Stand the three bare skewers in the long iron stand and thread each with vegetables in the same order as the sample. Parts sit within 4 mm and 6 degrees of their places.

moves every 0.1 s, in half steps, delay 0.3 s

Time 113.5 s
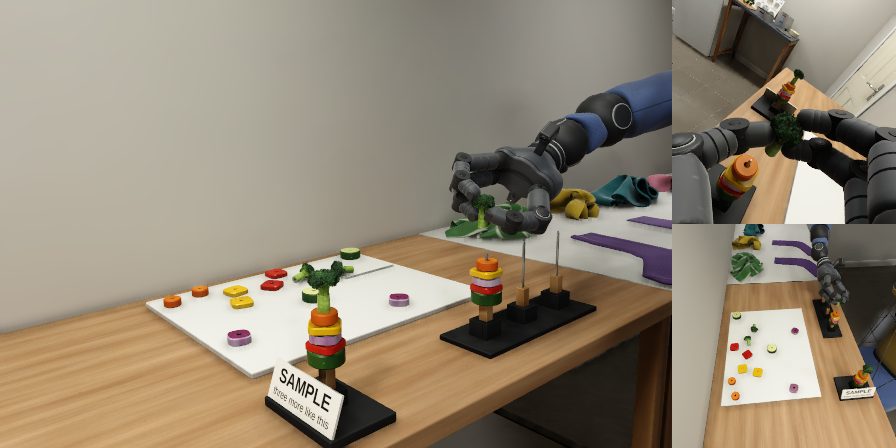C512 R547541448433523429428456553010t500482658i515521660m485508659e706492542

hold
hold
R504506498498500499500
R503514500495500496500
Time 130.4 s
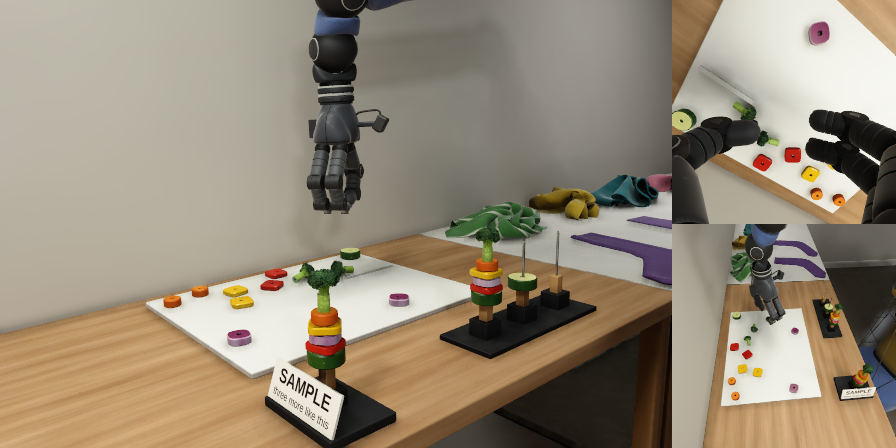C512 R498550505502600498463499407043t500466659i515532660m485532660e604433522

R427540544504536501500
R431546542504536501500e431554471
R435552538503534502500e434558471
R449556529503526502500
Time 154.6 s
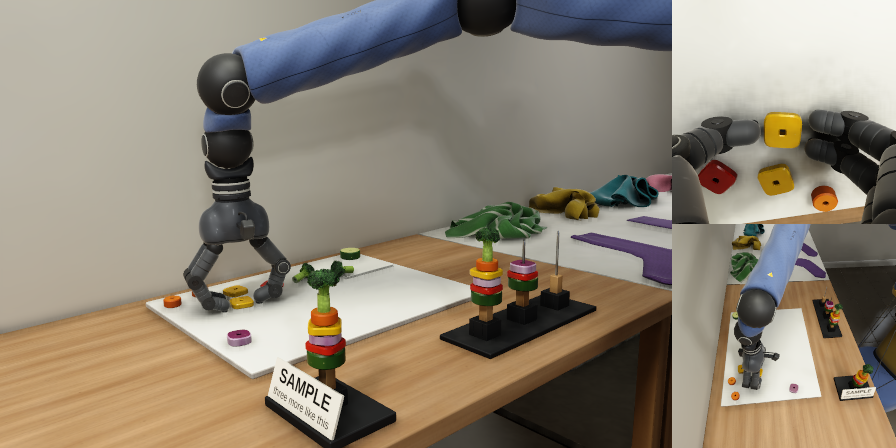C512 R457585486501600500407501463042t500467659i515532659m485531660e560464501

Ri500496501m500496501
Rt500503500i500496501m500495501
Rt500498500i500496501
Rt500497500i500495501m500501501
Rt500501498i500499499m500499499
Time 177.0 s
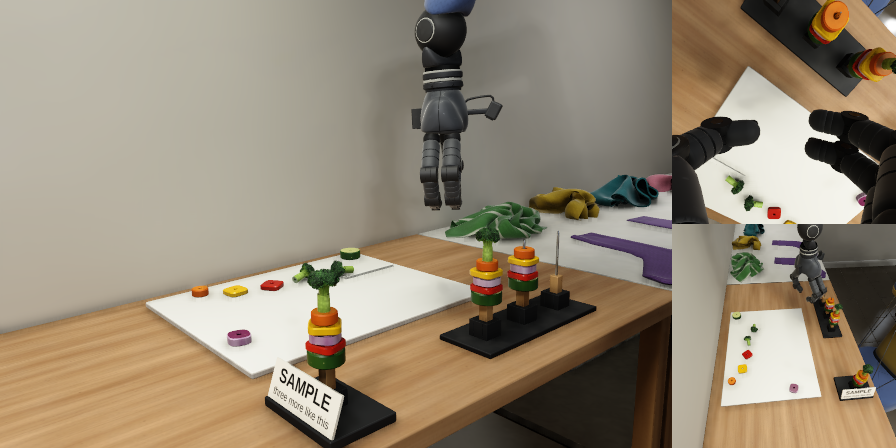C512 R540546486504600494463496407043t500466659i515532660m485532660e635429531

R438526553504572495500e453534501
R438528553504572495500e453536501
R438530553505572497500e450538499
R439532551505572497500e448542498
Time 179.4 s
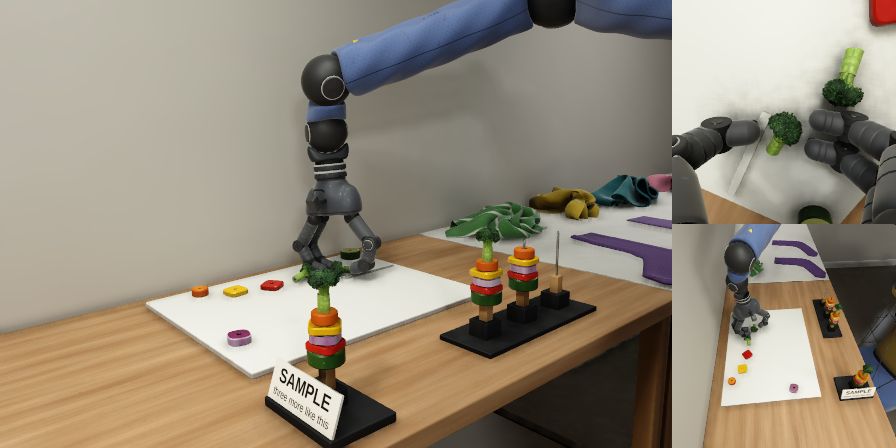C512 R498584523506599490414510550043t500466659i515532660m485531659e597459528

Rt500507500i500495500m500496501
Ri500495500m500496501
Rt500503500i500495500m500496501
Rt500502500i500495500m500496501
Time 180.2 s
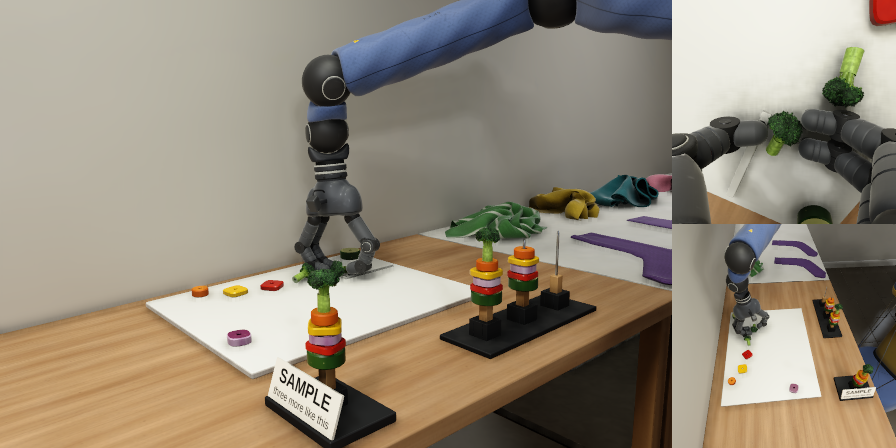C512 R498584523506599491414510550028t500473659i515524660m485525660e597460528

Ri500495500m500496500
Rt500499500i500500499m500496500
Rt500498500i500501499m500496500
Rm500496500
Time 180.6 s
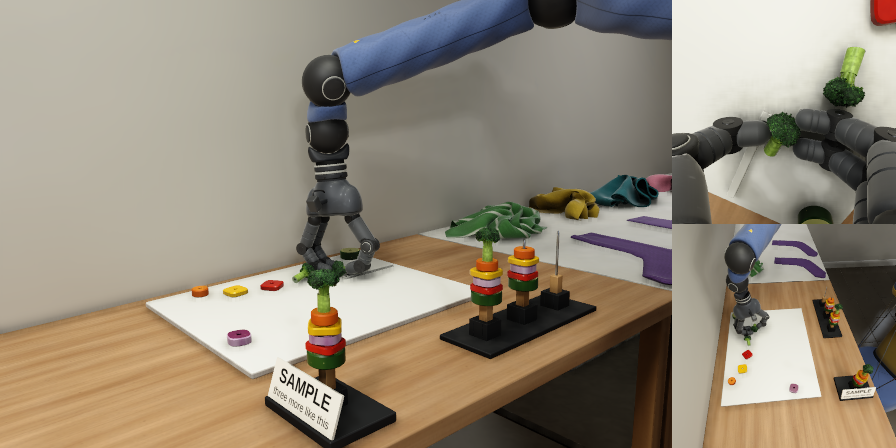C512 R498584523506599490414510550020t500476658i515519660m485519660e597460528

Rm500496501
Rm500496501
Rm500495501
Rm500495500
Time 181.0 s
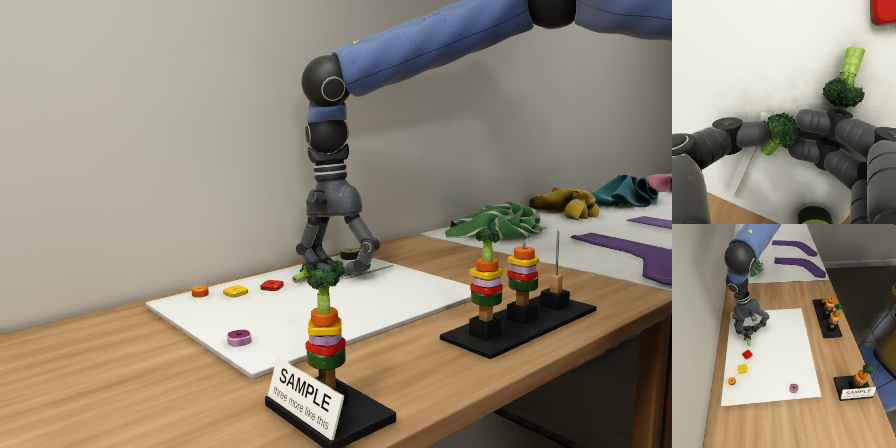C512 R498584523506599490414510550019t500476658i515520660m485515660e597460528

Rt500502501m500498500
Rt500505499i500498499m500499498
Rt500508498i500495498m500497497
Rt500509497i500493498m500495497
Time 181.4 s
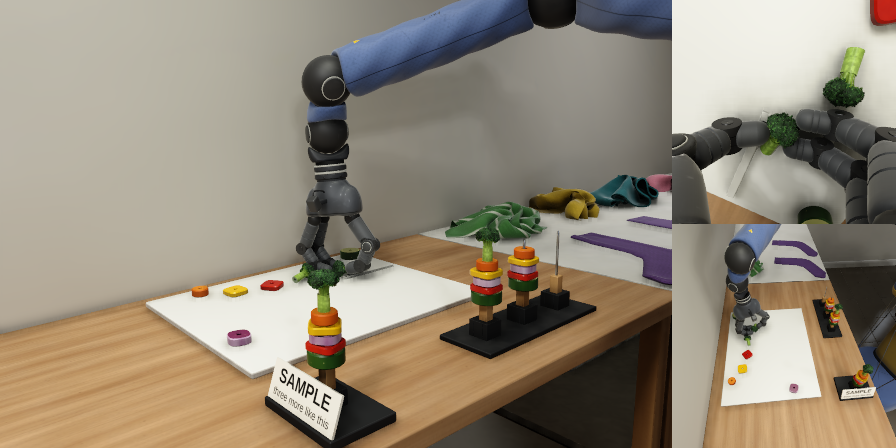C512 R498584523506599490414510550017t500475658i515520660m485509660e597460528

Ri500493498
Ri500493498
Rt500507497i500492497m500495498
hold
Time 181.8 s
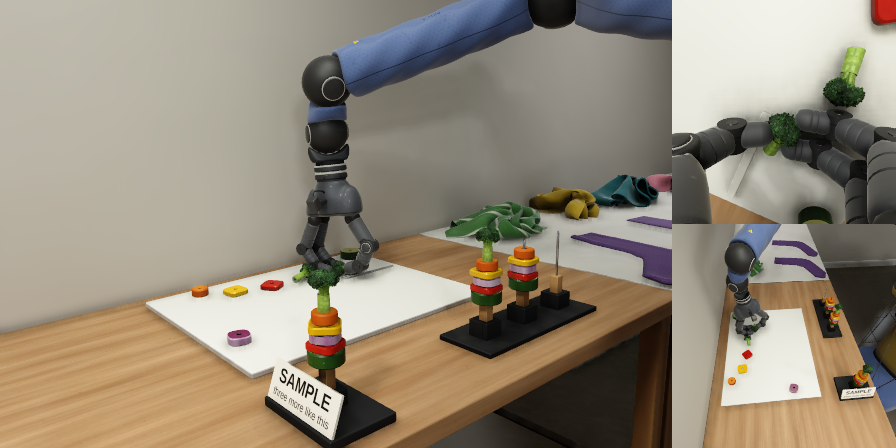C512 R498584523506599490414510550011t500480657i515519659m485508658e597460528

R500496497
R500486497e492494494
R504474495
R518460481496498505500
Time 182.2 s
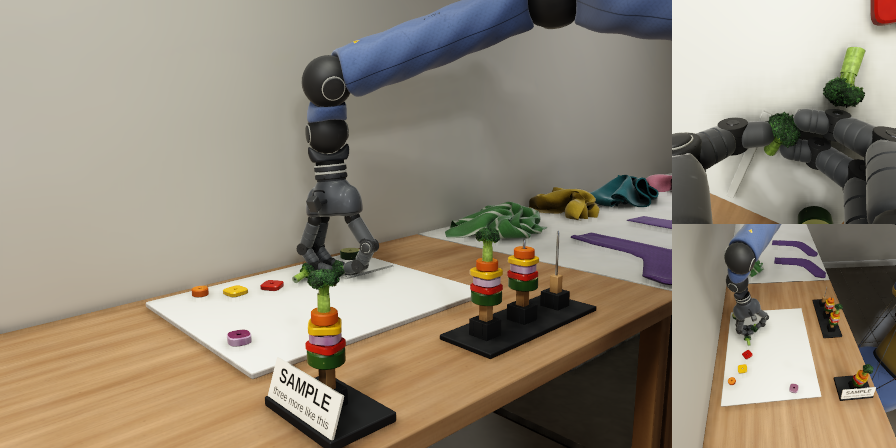C512 R498584523506599490414510550010t500480658i515518659m485507659e597460528

R535452469491494511500
R547450463485490519500
R553454458480490525500e624510552
R556460452478490528500e636520551
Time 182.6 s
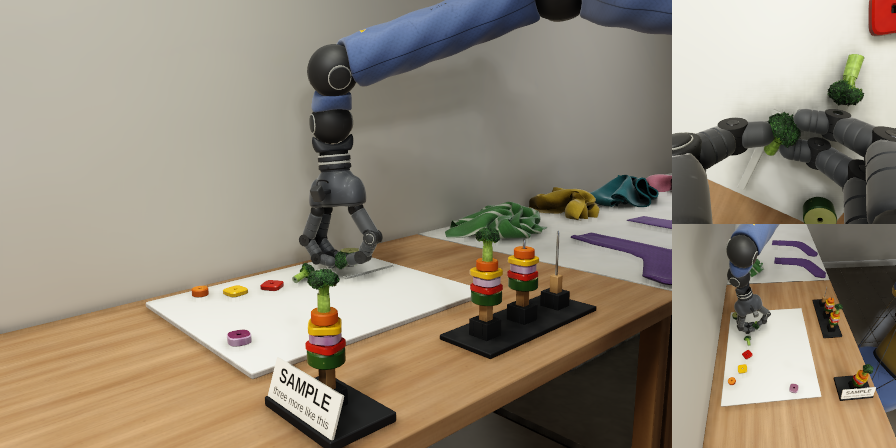C512 R501578521504599489413509549010t500480658i515518659m485507659e600457529

R555458449476490530500e638532545
R558460449476492530500e638542538
R558462449476494530500e639548531
R559464447476494530500e639554523
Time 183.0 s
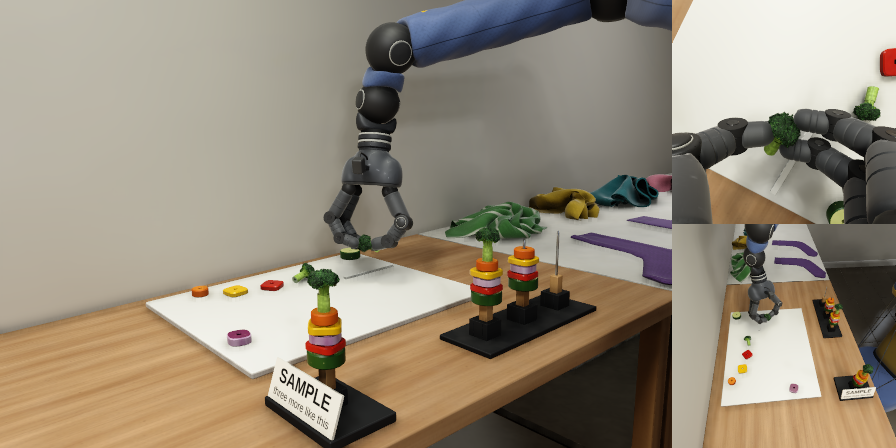C512 R512569511486596475409498542010t500480658i515518659m485507659e627457540

R561466449476494530500e640558516
R562466447476496530500e639560508
R561466446475498531500e635558497
R561468446475498531500
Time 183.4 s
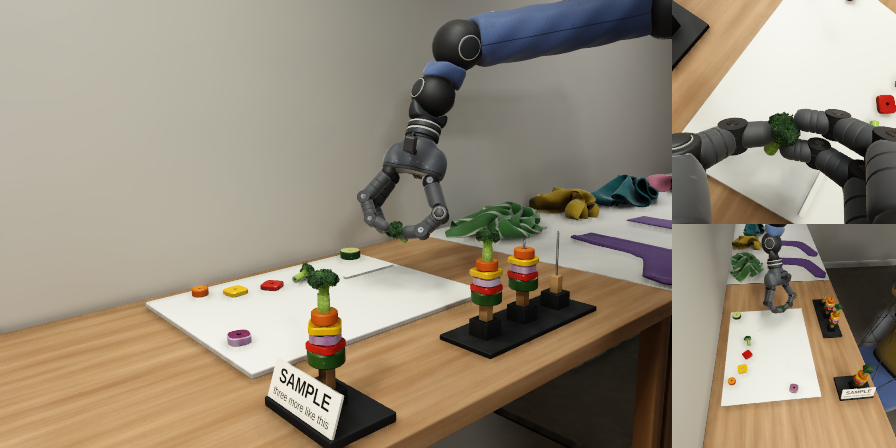C512 R524560499467586460409483539010t500480658i515518659m485507659e657465546

R563468445474498530500
R562468444474498530500
R562470444476498530500
R563472443475500529500
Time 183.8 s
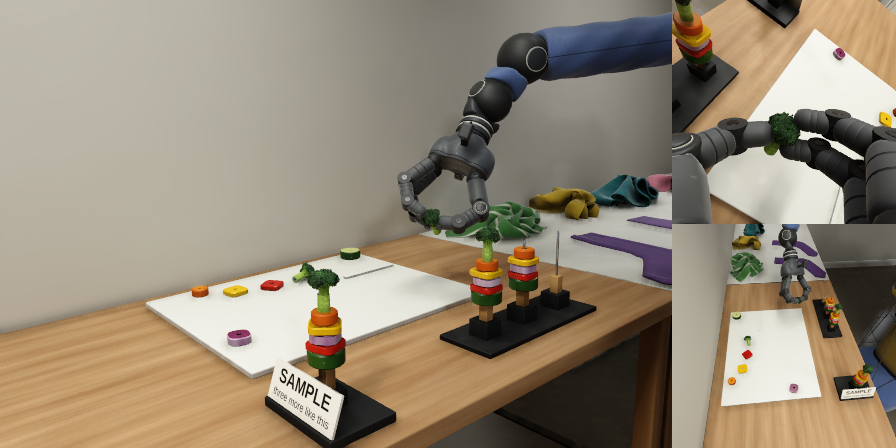C512 R537553488450568447414470542010t500480658i515518659m485507659e686477546

R563474443472500529500
R563476443471502528500
R561478441472502526500
R558486446478502518500
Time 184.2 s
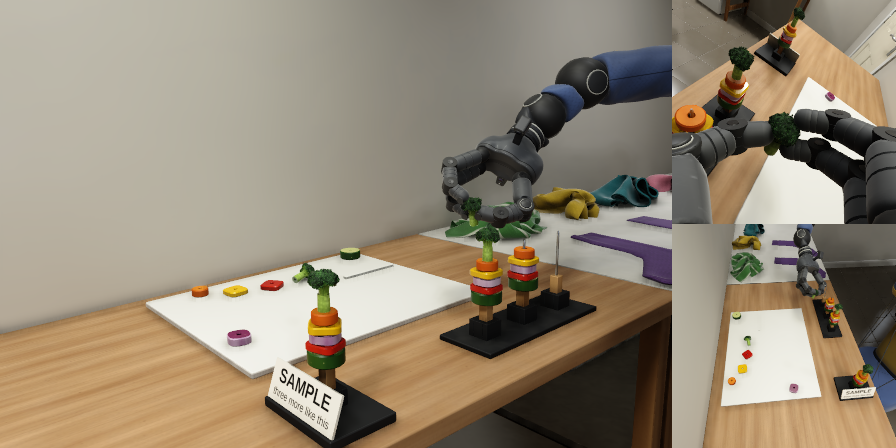C512 R550546475438546437422460548010t500480658i515518659m485507659e711488540

R549496454481502511500
R528504471
R509508489
R501506496
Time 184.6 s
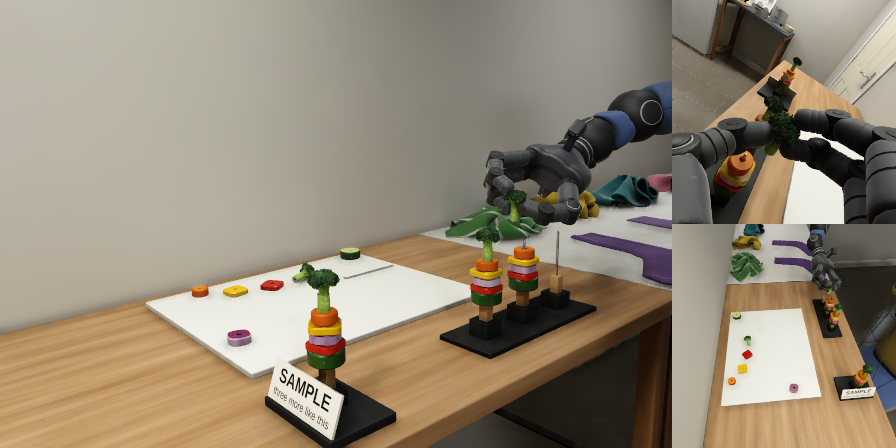C512 R563541464431524432430458557010t500480658i515518659m485507659e730494532

hold
hold
hold
R501506498498498499500
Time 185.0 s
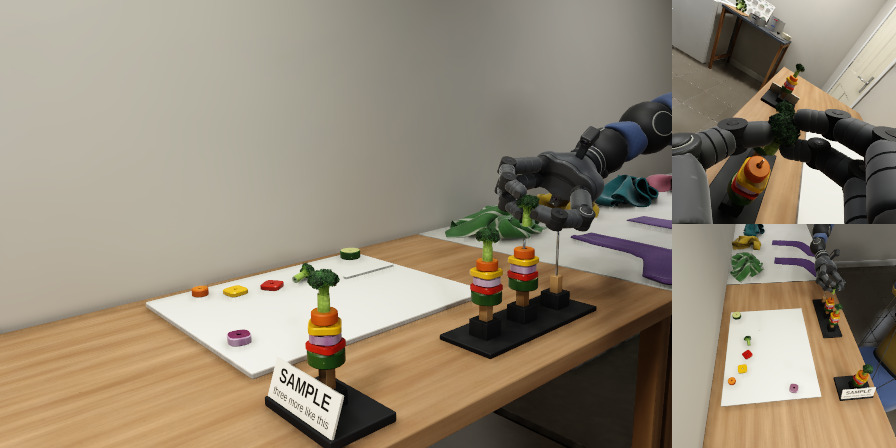C512 R565543462430521431430459558010t500480658i515518659m485507659e733495530

R502514501497500498500t500508497i500492497m500496499
R502516501495500496500
R502512501
R498510499498500499500
R497508495
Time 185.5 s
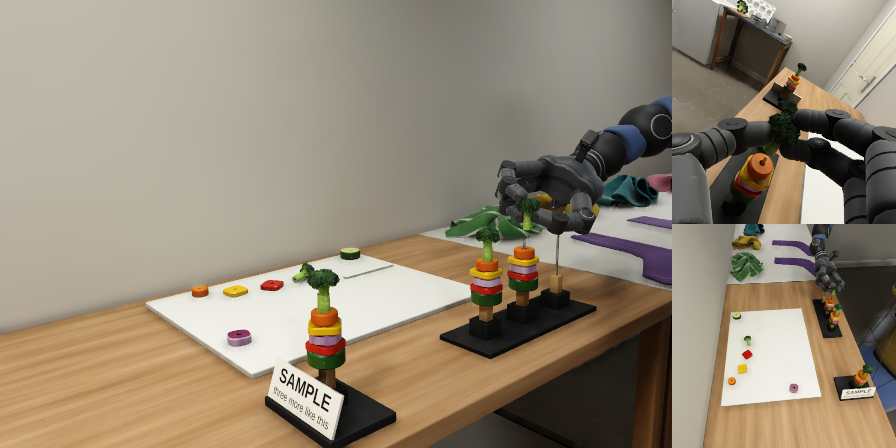C512 R565545462431521431430460559010t500480658i515518659m485507659e733495530

R493506492
R495506493
R498506496
R500506497
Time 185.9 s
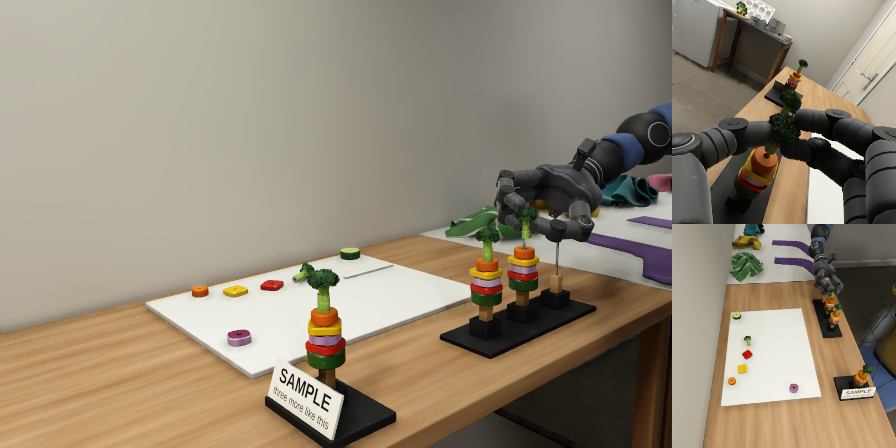C512 R565548462431520430429462559009t500480658i515518660m485507660e731495531

R501506498
R503508500t500506497i500494497m500497498
R502504497t500502499i500498499m500499499
Rt500499500i500501500m500501500
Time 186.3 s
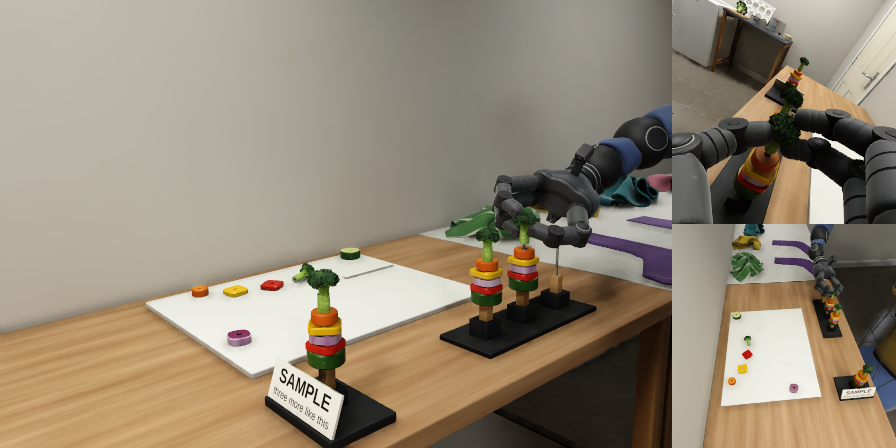C512 R564550461431520430429462559009t500480658i515518660m485507660e730495532

Rt500498500i500502500m500502500
Rt500497500i500503500m500503500
Rt500496500i500504500m500505500
Rt500488500i500512500m500520500
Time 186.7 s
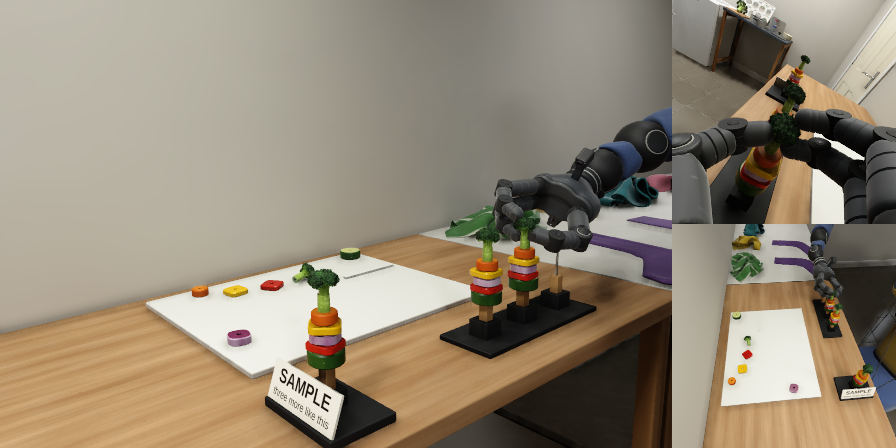C512 R564551462431520430429462559011t500480659i515519660m485508660e730495532

Rt500491501i500510500m500518500
Rt500495500i500505500m500515500
hold
hold
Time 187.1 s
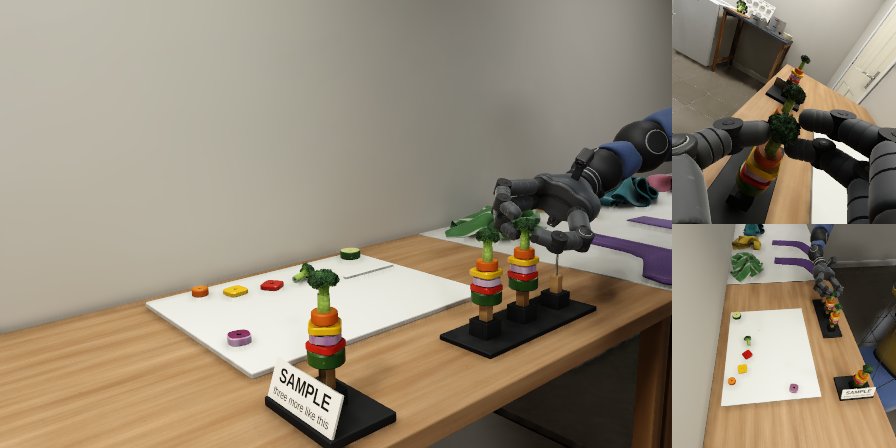C512 R564551462431520430429462559022t500474659i515524660m485514660e730495532

hold
hold
hold
R508494506
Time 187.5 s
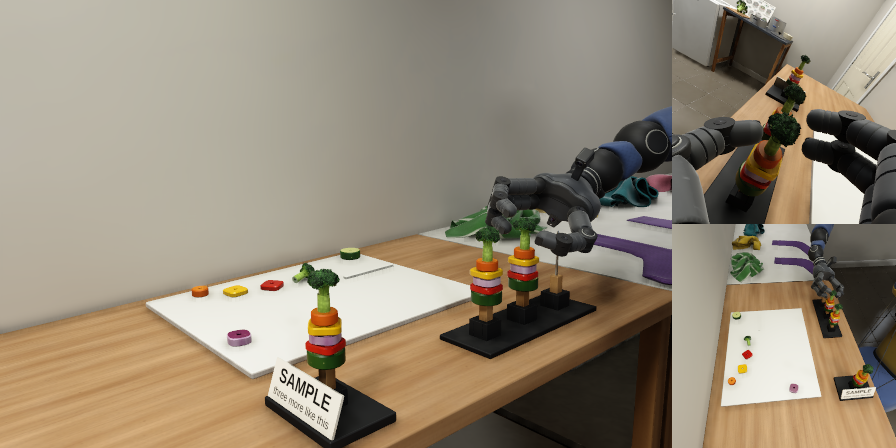C512 R564551462431520430429462559037t500469659i515529660m485529660e730495532

R519492515
R530488524
R532480530502500501500t500497500i500503500m500504500e549508470
R521464532509498505500t500495500i500505500m500505500e539506473
R504452531519494508500e521506483
